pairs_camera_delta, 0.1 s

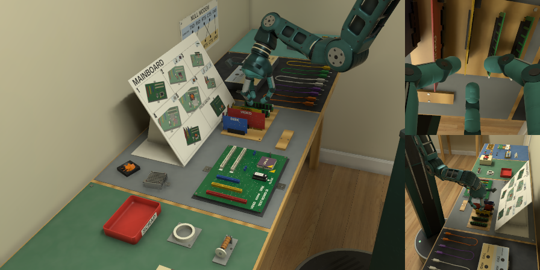R 178 -122 1335, 3 82 57, 73 -41 54, 32, tips 0 -24 152, 21 12 152, -21 12 153. Base. Camera 723, -7 -84 -54

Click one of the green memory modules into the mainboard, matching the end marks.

position x=+2 y=-2 z=+28 rotation rx=-0.8 ry=+21.4 rz=+12.0 grip=+1 thumb thumb_x=+0 thumb_y=+0 thumb_z=+0 index index_x=+0 index_y=+0 index_z=+0 middle middle_x=+0 middle_y=+0 middle_z=+0 | base forward=+0 left=+0 turn_left=+0.0
